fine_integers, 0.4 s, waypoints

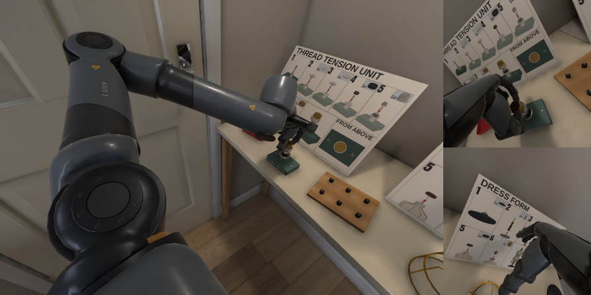R 592 -162 227, 0 0 -100, 88 -48 0, 96, tips 17 -13 122, 29 106 123, 6 107 125, -18 107 121. L 548 259 79, -3 0 -100, -100 -8 3, 10, tips 17 -27 107, 25 -63 108, 6 -44 69, -13 -40 61. Camera 105 63 471, 49 55 -67, 75 -66 0
59215,-16193,22748,-27017,-15961,-57,9600,1685,-1269,12194,2906,10595,12350,560,10699,12462,-1797,10678,12109,54768,25857,7913,22951,-21220,-314,969,1691,-2743,10729,2547,-6346,10843,560,-4378,6912,-1324,-4044,6106

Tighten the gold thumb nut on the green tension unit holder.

59224,-16229,22735,-27023,-15963,-54,9600,1682,-1267,12195,2905,10593,12351,560,10697,12462,-1797,10676,12109,54925,25859,7897,14647,-27519,-189,0,1796,-3346,10511,2545,-5622,10533,560,-4381,6515,-1326,-4145,5710
